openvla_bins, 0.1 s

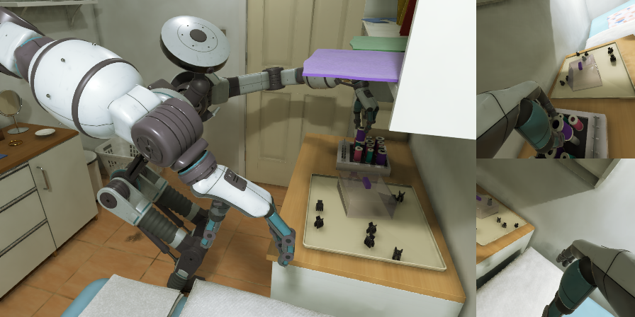R 12 158 592, 0 89 45, 98 9 -18, 119, tips 21 -14 152, 30 130 154, 6 130 155. L 546 -137 1422, 0 90 44, -39 -41 83, 18, tips 21 -31 153, 23 -83 155, 9 -55 79. Base. Camera 701, 0 -89 -45

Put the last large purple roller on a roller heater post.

128 128 128 128 128 128 255 128 128 128 128 128 128 128 128 128 128 131 131 128 128 128 6 128 128 128 128 128 128 128 128 128 128 128 128
